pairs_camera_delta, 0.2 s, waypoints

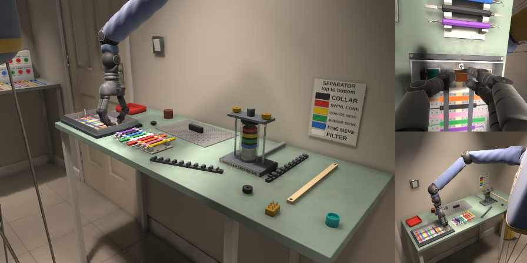R -364 -43 1315, 1 99 13, -71 10 -70, 22, tips 0 -23 176, 15 21 178, -15 21 178. Base. Camera 1267, 0 -95 -32

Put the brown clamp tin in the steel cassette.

position x=-1 y=+6 z=+1 rotation rx=+0.1 ry=+0.0 rz=+0.0 grip=-15 thumb thumb_x=+0 thumb_y=+11 thumb_z=-4 index index_x=+0 index_y=-10 index_z=-3 middle middle_x=+0 middle_y=-8 middle_z=-2 | base forward=+0 left=+0 turn_left=+0.0
